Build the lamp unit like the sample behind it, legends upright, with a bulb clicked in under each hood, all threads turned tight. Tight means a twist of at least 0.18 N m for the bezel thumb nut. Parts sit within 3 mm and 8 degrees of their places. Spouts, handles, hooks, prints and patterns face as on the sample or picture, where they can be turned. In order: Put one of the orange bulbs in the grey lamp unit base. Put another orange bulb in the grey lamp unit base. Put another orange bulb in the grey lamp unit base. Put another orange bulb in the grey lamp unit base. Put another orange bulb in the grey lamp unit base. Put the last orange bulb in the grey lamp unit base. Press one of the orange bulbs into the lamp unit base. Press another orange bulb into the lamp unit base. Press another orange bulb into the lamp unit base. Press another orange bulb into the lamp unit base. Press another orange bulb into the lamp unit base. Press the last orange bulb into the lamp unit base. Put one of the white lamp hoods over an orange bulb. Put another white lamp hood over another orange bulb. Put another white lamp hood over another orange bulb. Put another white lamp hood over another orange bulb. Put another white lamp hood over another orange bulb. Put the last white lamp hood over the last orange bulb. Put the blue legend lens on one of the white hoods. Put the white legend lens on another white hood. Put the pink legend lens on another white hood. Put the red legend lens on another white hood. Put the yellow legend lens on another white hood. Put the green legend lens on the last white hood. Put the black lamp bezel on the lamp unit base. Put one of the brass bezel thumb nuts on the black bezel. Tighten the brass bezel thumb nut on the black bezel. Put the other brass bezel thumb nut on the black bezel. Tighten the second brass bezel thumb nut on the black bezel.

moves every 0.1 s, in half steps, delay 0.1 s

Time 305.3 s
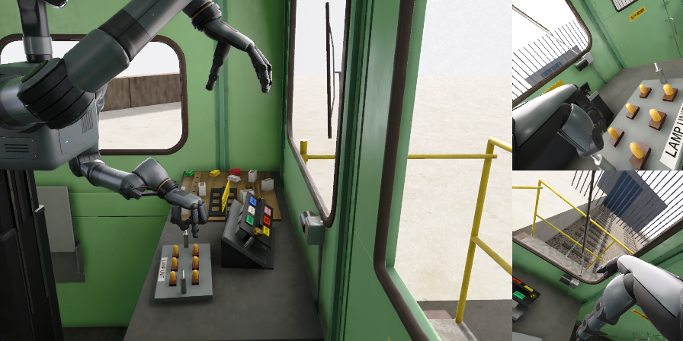C518 R493531487499600500600501496096t517487622i529606623m506607625r482607621e424527424 L460640531529594482412533534000t526458581i524451624m506456575r487460567e357611605

Lt499499499i500501500
Li500501500
hold
Lt499499499
hold
hold
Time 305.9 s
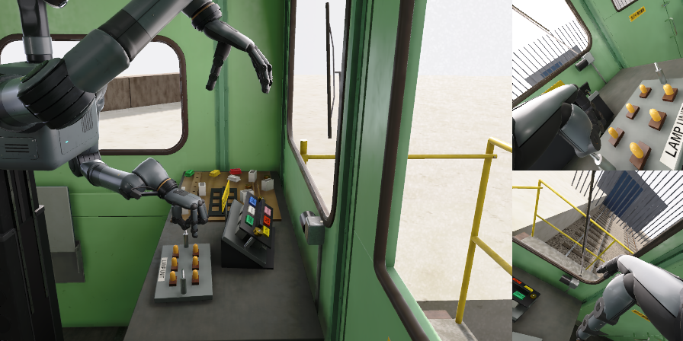C518 R493531487499600500600501496096t517487622i529606623m506607625r482607621e424527424 L460640531529594482412533534000t524457581i523453624m506456575r487460567e357611605

hold
L502508498e502500502
L504516497500498500500e501502496
L502518498e497502494
L500516498500498500500e497500494
L500512500
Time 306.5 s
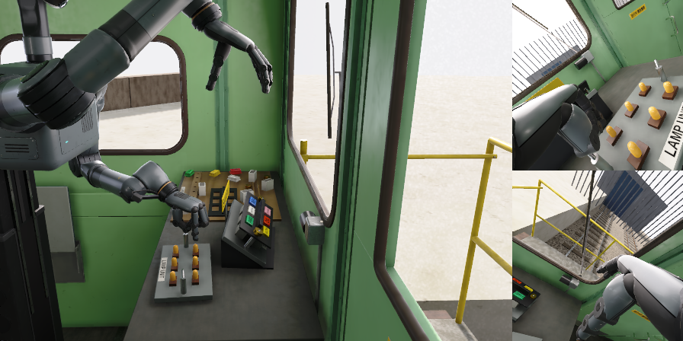C518 R493531487499600500600501496096t517487622i529606623m506607625r482607621e424527424 L461643531529594483412533533000t524457581i523453624m506456575r487460567e357612604

L500510500
L500512500
L500512500
L500514502
L500520502
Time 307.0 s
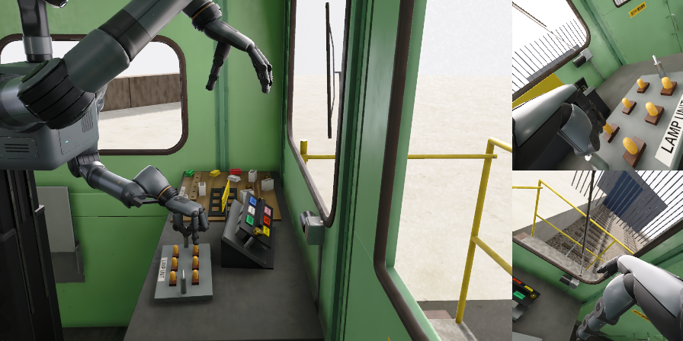C518 R493531487499600500600501496096t517487622i529606623m506607625r482607621e424527424 L461645531529594482412534532000t524457581i523453624m506456575r487460567e356612603

L500526502
L500530502
L501532504
hold
L499530504
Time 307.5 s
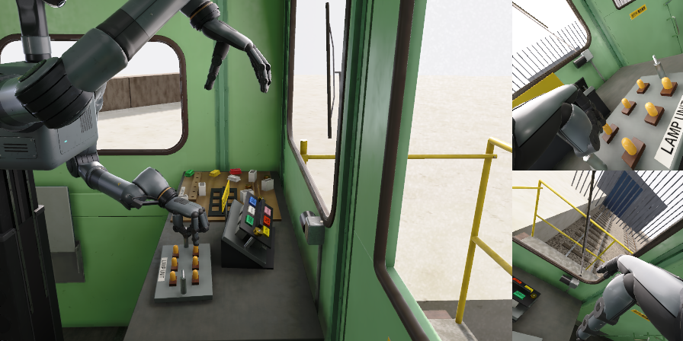C518 R492531487500600500600500496096t517487622i529606623m506607625r482607621e424527424 L461646530531593481412535532000t524457581i523453624m506456575r487460567e356612603

L499530504
hold
L499536506
L497540507i500501500
L497540507
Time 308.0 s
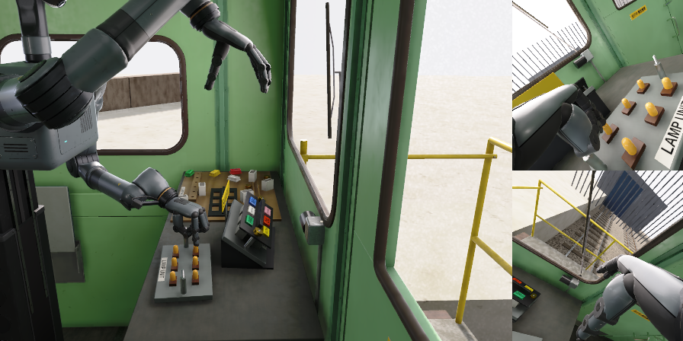C518 R492531487500600500600500496096t517487622i529606623m506607625r482607621e424527424 L461646531531593481412536532000t524457581i524453624m506456575r487460567e356612603

hold
hold
L499546506
L499550508i500503499
hold
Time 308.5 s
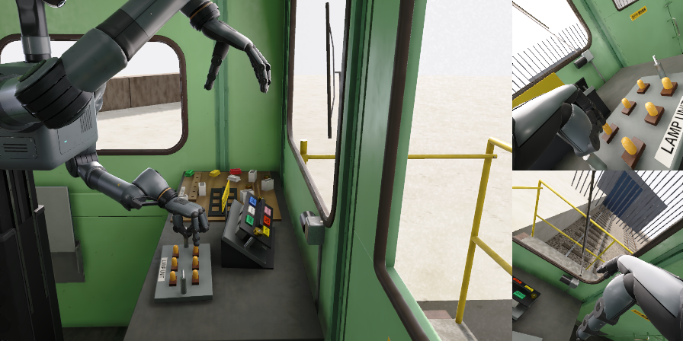C518 R492531487500600500600500496096t517487622i529606623m506607625r482607621e424527424 L461646531532593480413537532000t524456581i524452624m506456575r487460567e356611603

hold
hold
L499550506i500503499
L499548506i500503499
L497532507i500503499
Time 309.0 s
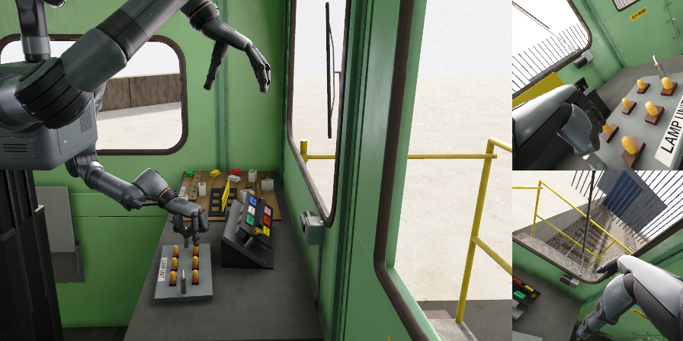C518 R492531487500600500600500496096t517487622i529606623m506607625r482607621e424527424 L461646531532593480413537532000t524456581i524452624m506456575r487460567e355611603

L499514506
L502492498i500504498
L504472485
L506470463
L507484442e526512461
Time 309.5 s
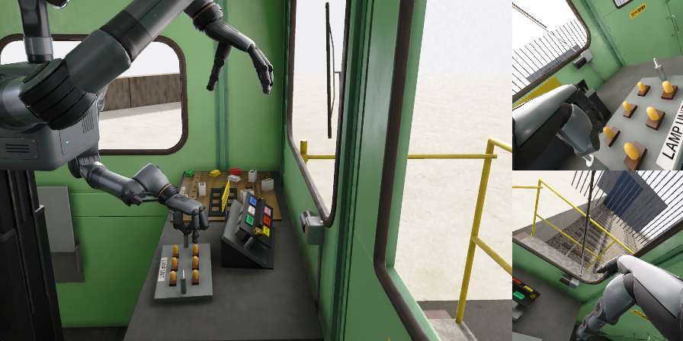C518 R493531487499600500600501496096t517487622i529606623m506607625r482607621e424527425 L461642529529594482411533532000t524456581i523456622m506456575r487460567e357612603

L508496434502498500500e542512469
L508500438e552510485
L507508454e544506497
L504516475i500499501e529504501
L500516490e512502502
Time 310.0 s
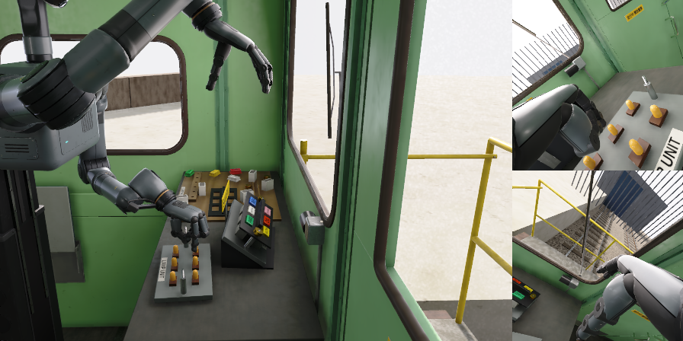C518 R493531487499600500600501496096t517487622i529606623m506607625r482607621e424527424 L463643514529594484411533532000t524456581i523456622m506456575r487460567e367615596

L500512498
L500512500i500499500
L500514500
L500516500
L498520502i500499501
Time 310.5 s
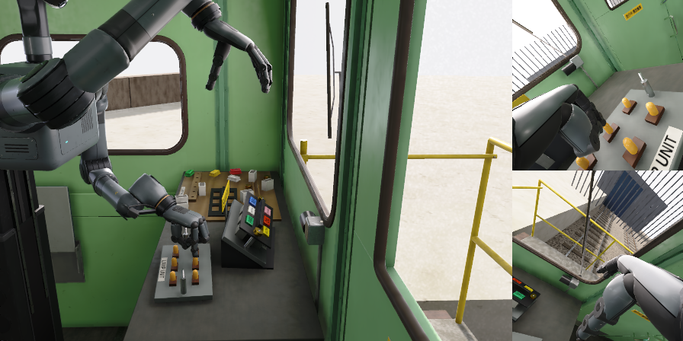C518 R493531487499600500600501496096t517487622i529606623m506607625r482607621e424527425 L463645513530594483411534532000t524457581i523454623m506456575r487460567e369615596

L498526502i500498501
L499532504
hold
L501530504i500501500
hold
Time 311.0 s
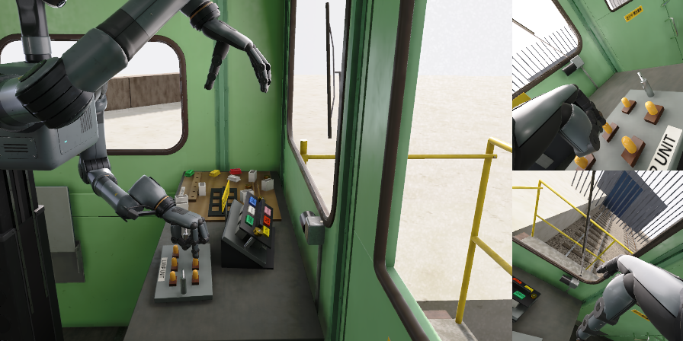C518 R492531487500600500600500496096t517487622i529606623m506607625r482607621e424527424 L463646514531593482412535531000t524456581i524452624m506456575r487460567e368615596

hold
L498508502
L500490498e509500503
L506478475i500501500e534502499
L508472450e562502492
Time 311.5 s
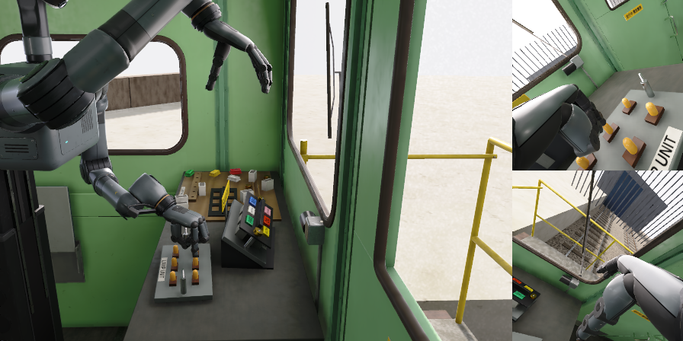C518 R493531487499600500600501496096t517487622i529606623m506607625r482607621e424527425 L463644512529594483411533532000t524457581i524453624m506456575r487460567e371615596

L508482434500498500500e574500482
L507494430e575496478
L508508446e564494484
L505516467e548494494
L502516486e526496500
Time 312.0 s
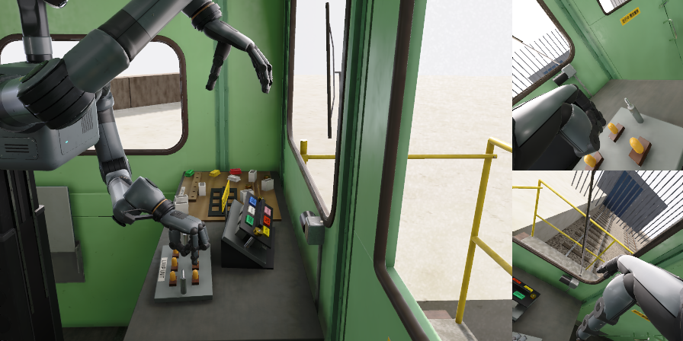C518 R493531487499600500600501496096t517487622i529606623m506607625r482607621e424527425 L465643497529594484411533531000t524456581i523453624m506456575r487460567e386615592

L499512496
L498510500
L498512500
L500516502
L500520502
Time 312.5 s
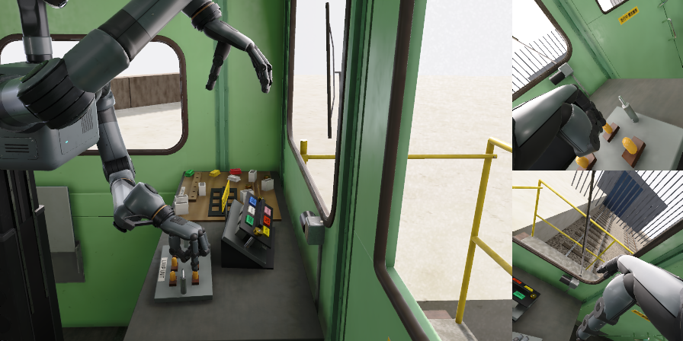C518 R493531487500600500600500496096t517487622i529606623m506607625r482607621e424527425 L465645496530594483411534531000t524456581i523453624m506456575r487460567e389614592

L501526504
L501532504
L501532504i500501500
hold
hold
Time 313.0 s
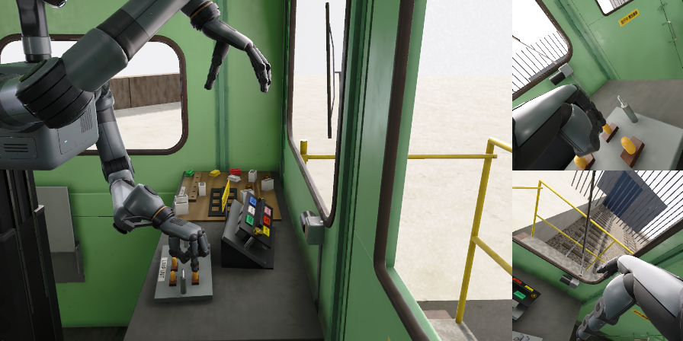C518 R492531487500600500600500496096t517487622i529606623m506607625r482607621e424527424 L465646496530593481411535531000t524456581i523453624m506456575r487460567e389614592

hold
L504536510
L504540510
L504540510i500499500
L503540508
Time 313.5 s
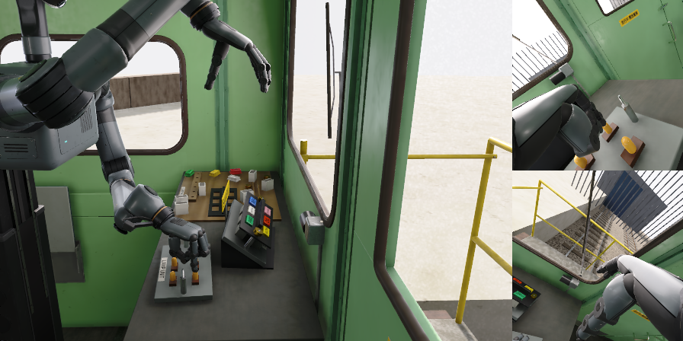C518 R492531487500600500600500496096t517487622i529606623m506607625r482607621e424527424 L465646496531593481412535531000t524457581i523453624m506456575r487460567e389614593

hold
Li500498501
L503538508i500499500
L503522508i500498501
L501502506i500499500
L488484502504498501500i500499500
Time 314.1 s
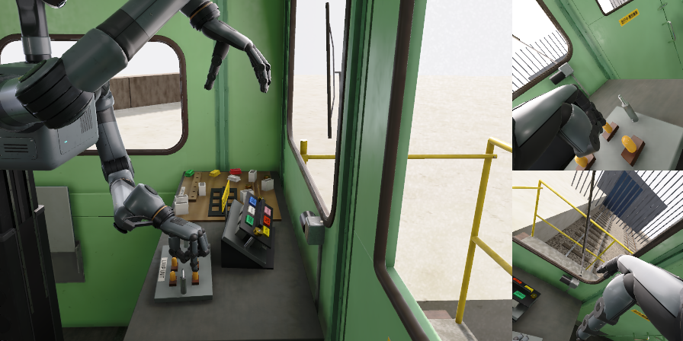C518 R492531487500600500600500496096t517487622i529606623m506607625r482607621e424527424 L465646497529594482411534531000t524457581i524452624m506456575r487460567e389615593

L469472497e488500500
L446474491502498500500e480502499
L438490490
L450506490
L468516493
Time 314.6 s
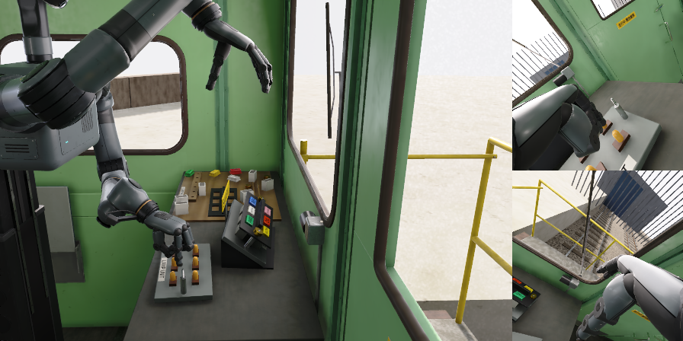C518 R493531487500600500600500496096t517487622i529606623m506607625r482607621e424527425 L453642495530594484411534530000t524457581i523453624m506456575r487460567e383615593

L488516498
L498514500
L500512502
L500512500
L500516500
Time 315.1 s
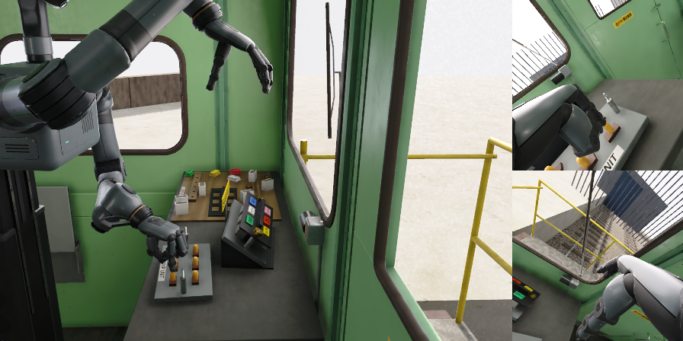C518 R493531487499600500600501496096t517487622i529606623m506607625r482607621e424527425 L452645494530594484411534530000t524457581i523453624m506456575r487460567e382615593

L500520502
L501526504
L501532504i500499500
L501532504
hold
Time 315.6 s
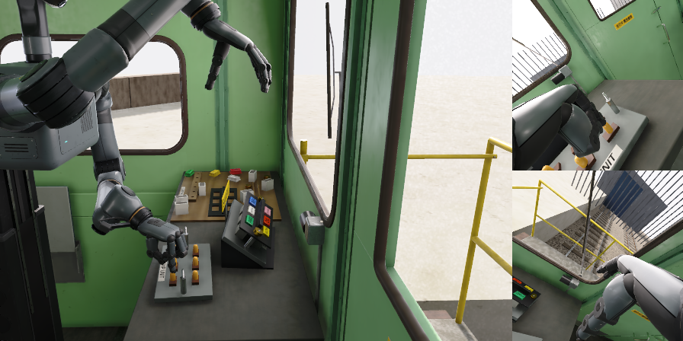C518 R492531487500600500600500496096t517487622i529606623m506607625r482607621e424527424 L452646494531593482411535530000t524457581i523453624m506456575r487460567e382615593

hold
L501536504
L501542504
hold
L501540504
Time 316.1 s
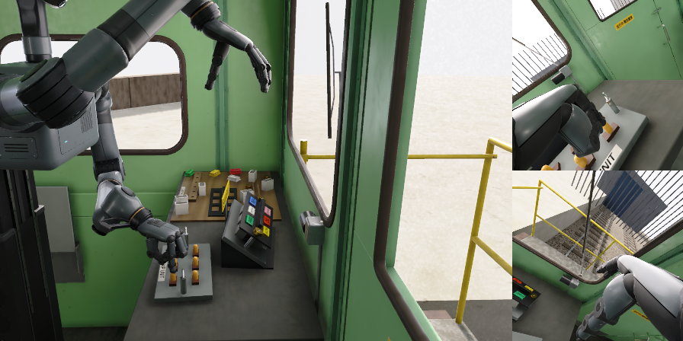C518 R492531487500600500600500496096t517487622i529606623m506607625r482607621e424527424 L452646495531593482411536530000t524457581i523453624m506456575r487460567e381615593

hold
hold
L501524504
L501508506
L502488510e503498508
L499470520502498502500e501496516
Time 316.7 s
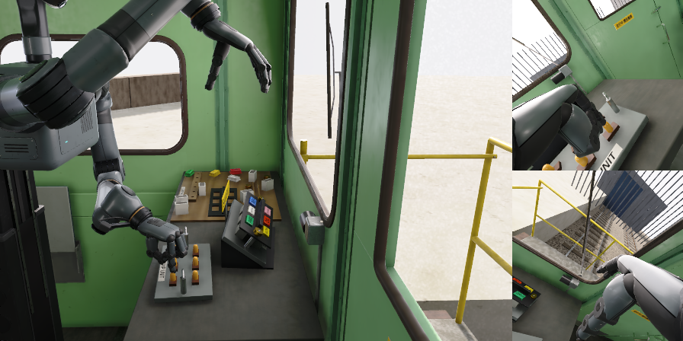C518 R493531487499600500600501496096t517487622i529606623m506607625r482607621e424527424 L451646495530594483411534530000t524457581i524452624m506456575r487460567e381615594

L494472539
L489488556
L490498562i500500501
L493502556500498500500
L494510539
